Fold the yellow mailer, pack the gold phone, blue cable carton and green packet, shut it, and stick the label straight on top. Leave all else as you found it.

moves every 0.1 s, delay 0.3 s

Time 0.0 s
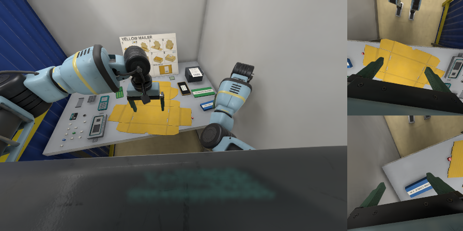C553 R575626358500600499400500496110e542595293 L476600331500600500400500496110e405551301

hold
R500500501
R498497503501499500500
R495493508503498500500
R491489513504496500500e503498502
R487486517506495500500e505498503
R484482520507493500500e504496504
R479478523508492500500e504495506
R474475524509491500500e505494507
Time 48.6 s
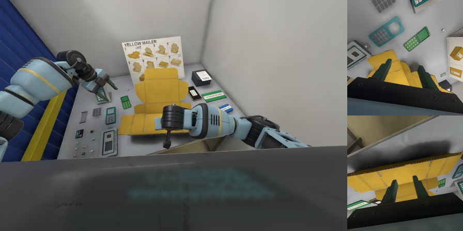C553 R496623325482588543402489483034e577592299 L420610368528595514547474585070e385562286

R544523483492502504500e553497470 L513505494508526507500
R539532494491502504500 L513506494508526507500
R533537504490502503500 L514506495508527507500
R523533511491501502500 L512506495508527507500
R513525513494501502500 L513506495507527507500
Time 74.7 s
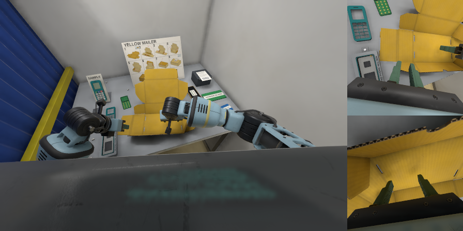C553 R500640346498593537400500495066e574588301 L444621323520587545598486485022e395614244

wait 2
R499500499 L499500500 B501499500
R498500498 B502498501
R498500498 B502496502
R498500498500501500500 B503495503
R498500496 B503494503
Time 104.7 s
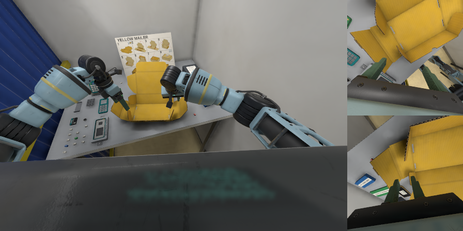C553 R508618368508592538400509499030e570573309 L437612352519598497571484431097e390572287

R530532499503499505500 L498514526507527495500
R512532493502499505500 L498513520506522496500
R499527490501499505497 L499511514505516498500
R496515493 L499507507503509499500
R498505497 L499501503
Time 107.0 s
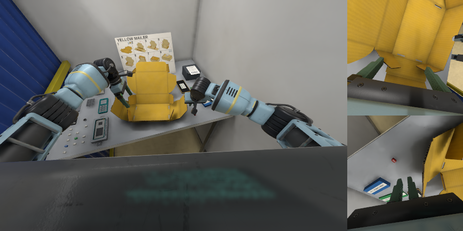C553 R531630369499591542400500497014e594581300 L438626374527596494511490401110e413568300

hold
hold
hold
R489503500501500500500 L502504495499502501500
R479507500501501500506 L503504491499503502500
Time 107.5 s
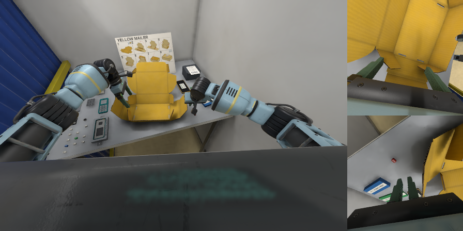C553 R531630369499591542400500497014e594581300 L437627374526596495512492401110e413569301

R478508500 L504504485499506504500
R483505500500500500515 L505505479498508506500
R483495500 L507506477496509507500
R480485500501500500516 L506507480495508507500
R477480501 L504509487499505504500
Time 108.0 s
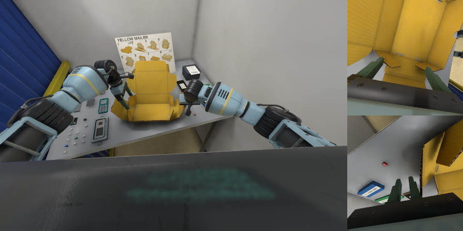C553 R524633369499591542400500498027e588583302 L438627371521598496506495400110e408570298

R475481501e482489509 L501511494503503501494
R472482500 L500509498502501501500
R470484500 L501509500499500502476
R479491500 L504509501498500503500
R491496501 L505508502499500504478
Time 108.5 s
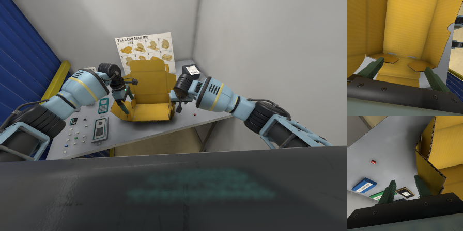C553 R512625369499590543400500498050e579580306 L439628364512599497498497400104e402573295

R497499501 L506508503500499503500
R498499501 L505507503500499501482
R497499500 L504509503502499500500
R496500500 L504508503504499500488
R496500500 L503509503505499500500
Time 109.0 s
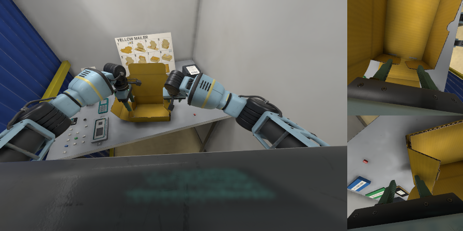C553 R504622369499590543400500498050e571578307 L441629365507600495499495400060e406572297

L502508502505500500500
R498501501 L500508501503500500500
L500508501501500499500
hold
R500501501
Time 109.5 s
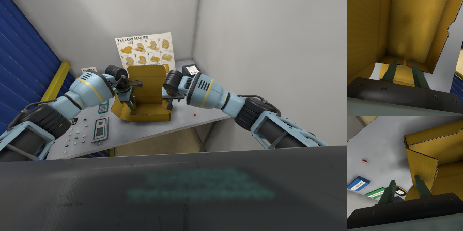C553 R503621369499590543400500498050e570578308 L442631367506600503500503400041e405574297

R499501501
R491502501
R483504501
R480507503502500500500
R481511506504500500500
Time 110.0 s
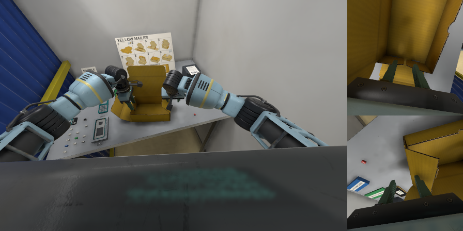C553 R502622369499590543400500498050e570578308 L442631367507600503501503400041e405574296

R486516507505500501500
R491519507506500501496
R495521508507500500500
R498521507507500500500e499507496
R500514505
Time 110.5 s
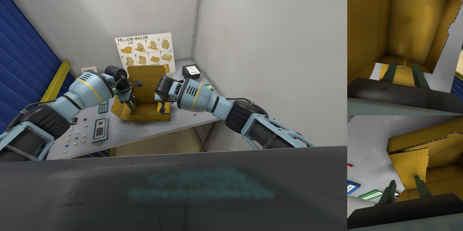C553 R494627371499588548400500498050e562580307 L442631367507600503501503400041e405574296

hold
hold
R501502502
hold
hold
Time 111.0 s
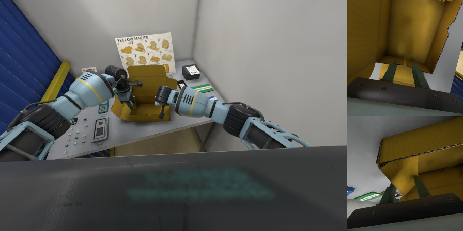C553 R492634372499584555400499498046e560583306 L442631367507600503501503400041e405574296

R503509504503500500488
R504515506506500500475
R506518505
R504517503501500500485
R502518502
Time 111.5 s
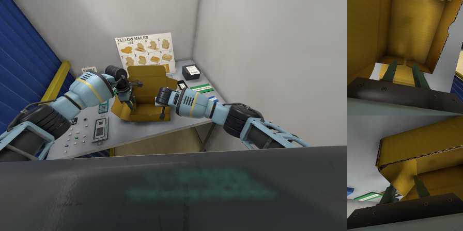C553 R493636373498582557400499498038e561584305 L443631367507600503501503400041e405574296

R502520501499500500490
R502518501499500500490
R500516501499500500492
R499511501499500500493
R498509501498500500494
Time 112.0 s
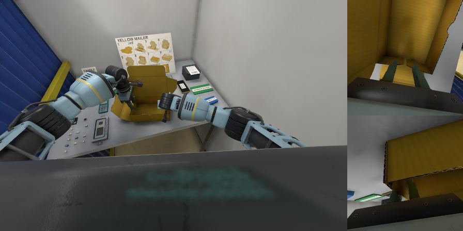C553 R496641375499580560400500499015e562586304 L443631368507600503500503400041e405574297

R497509501498500500495
R497509501499500500495
R497508501499500500495
hold
hold
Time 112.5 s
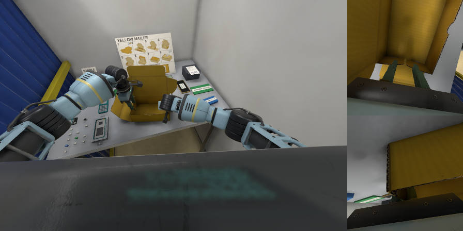C553 R496642375498580560400499498009e562587304 L442631368507600503500503400041e405574297

hold
hold
hold
R497510501499500500506 L499505500500500500505
R497512501 L499503500
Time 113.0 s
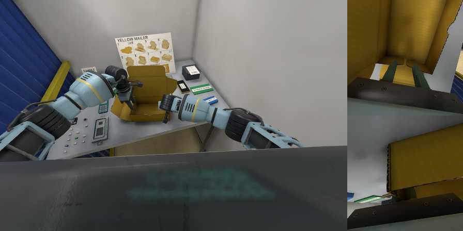C553 R496642374499580560400500498009e562587304 L442631368507600503500503400041e405574297

R497514501499501500506
R497515500
R498518500
R498521501
R498522501
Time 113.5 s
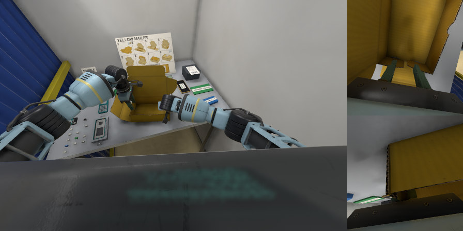C553 R496643374498580560400500498010e562588303 L442631367507600504501504400045e405574297

R498523501501500500506
R498524501 L499504501
R498524502
hold
hold
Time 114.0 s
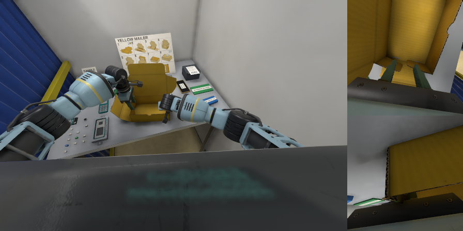C553 R496644375498582557400499498010e561588304 L442631368507600504501504400045e405574297

hold
hold
hold
R498515503
R498509503 L499503501500500500504
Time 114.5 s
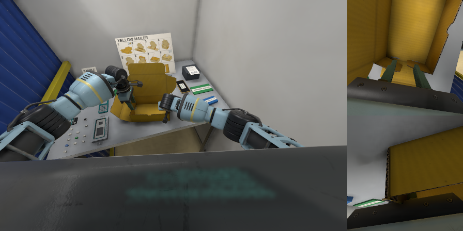C553 R496644374498583556400499498010e561588304 L442631368507600504500504400045e405574297

R498507503 L499501501
L499500501
hold
R498508503
R498512502 L499502500
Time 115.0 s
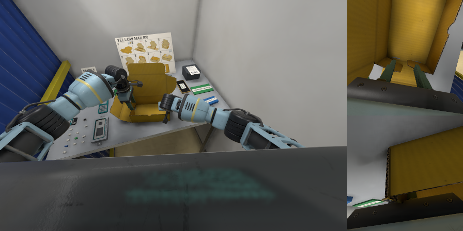C553 R496644373498583556400499498010e562588303 L443630367507600504500504400049e405574296

R499516502e495504497
R499519502
R499521502
R499522502
R499523501
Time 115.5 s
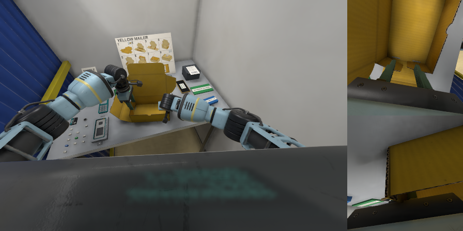C553 R495644374497582557400499497010e561587304 L442630367507600504500504400049e404573296

hold
L499502503
hold
hold
hold
